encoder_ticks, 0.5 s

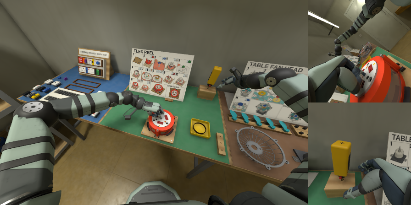R joints 127 67 62 84 50 8 -14, 617 -439 150, 47 42 -78, 67 -74 0, 69, tips 13 -3 105, 18 79 106, 3 79 105, -10 79 102. L joints 104 29 63 93 0 -42 -97, 447 -56 73, -12 -50 -86, 24 83 -51, 0, tips 18 -37 68, 14 -41 105, 5 -36 62, -9 -34 56. Torso joints 639. Base. Camera 131 -4 521, 69 -4 -72, -6 -100 0
3492,2813,2751,3005,2618,2139,1890,69,13,-3,105,18,79,106,3,79,105,-10,79,102,3227,2378,2769,3108,2044,1565,947,0,18,-37,68,14,-41,105,5,-36,62,-9,-34,56,639,0,0,2048

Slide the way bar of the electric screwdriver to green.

3464,2802,2746,2969,2573,2126,1889,59,13,3,105,18,76,105,3,77,105,-10,79,102,3222,2370,2764,3103,2049,1568,947,0,18,-37,68,14,-42,105,5,-36,62,-9,-34,56,637,0,0,2048
